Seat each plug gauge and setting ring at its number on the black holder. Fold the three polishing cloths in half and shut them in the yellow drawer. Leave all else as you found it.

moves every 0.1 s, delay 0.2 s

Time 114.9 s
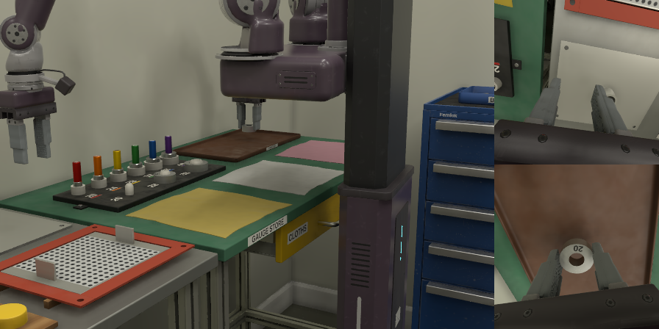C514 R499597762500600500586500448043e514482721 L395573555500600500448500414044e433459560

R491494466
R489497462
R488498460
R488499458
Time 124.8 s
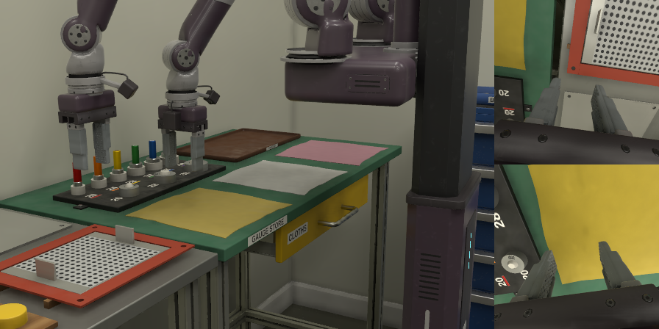C514 R473588591500600501584500446060e516479608 L434573540500600500445500416044e473458544

B430500492
B430500492
B430500493
B431500493
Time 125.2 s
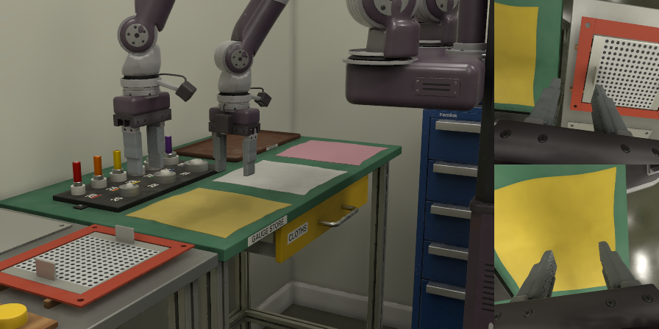C514 R501588579500600501583500444060e544479596 L461573529500600500443500418044e500458533

B434499493
B438499493
B442500493
B447500494
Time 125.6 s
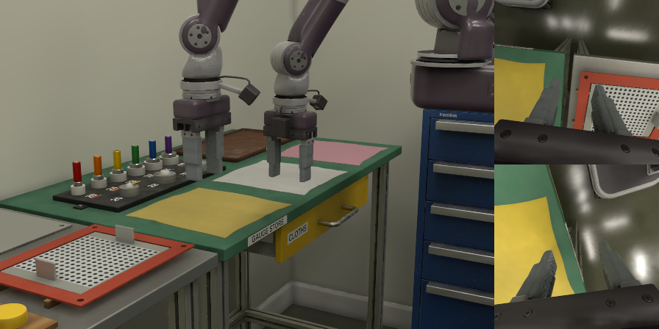C514 R524588569500600501582500442060e571479583 L483573520500600500442500419044e525459521

B452500495
B457500495
B465500496
B471500497
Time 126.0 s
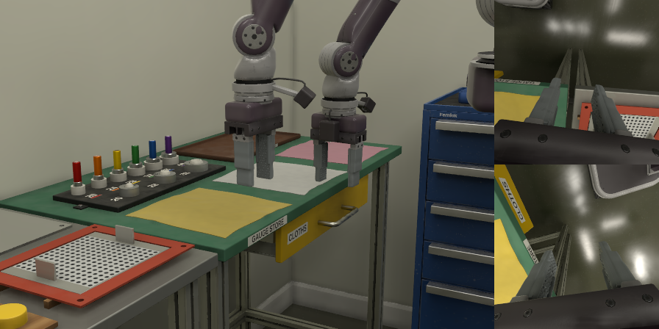C514 R544588559500600501581500441060e590479573 L502573511500600500440500420044e543459512

B479500498
B487500498
B495500499
hold
